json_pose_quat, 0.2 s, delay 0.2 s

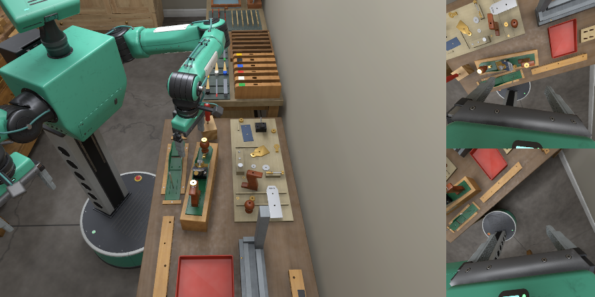R 376 -438 523, 0 0 -100, 0 -100 0, 110. L 553 -28 423, 0 0 -100, 0 -100 0, 110. Base. Camera 931 -551 1116, -30 58 -76, 90 45 -1
{"right": {"position": [0.376, -0.438, 0.523], "rotation": [0.001, -1.000, 0.000, 0.001], "gripper": 0.110}, "left": {"position": [0.553, -0.028, 0.423], "rotation": [0.001, -1.000, 0.000, 0.001], "gripper": 0.110}, "base": [0.000, 0.000, 0.000]}

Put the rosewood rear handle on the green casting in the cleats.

{"right": {"position": [0.376, -0.439, 0.522], "rotation": [0.000, -1.000, 0.000, 0.000]}, "left": {"position": [0.566, -0.015, 0.425], "rotation": [0.002, -1.000, -0.009, 0.002], "gripper": 0.056}}
